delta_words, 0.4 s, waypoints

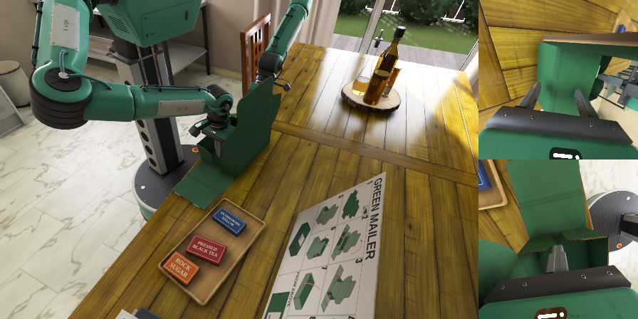R -59 612 649, 0 100 0, -81 0 59, 0. L 56 593 831, -30 81 -49, -49 -58 -65, 69. Base. Camera 688, 1 70 71, 100 -1 0

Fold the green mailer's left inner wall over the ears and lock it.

R left 1 down 7 tipaway 0 L left 3 down 41 near 13 tipaway 10 ccw 4 tipright 25 close 9 B500500500
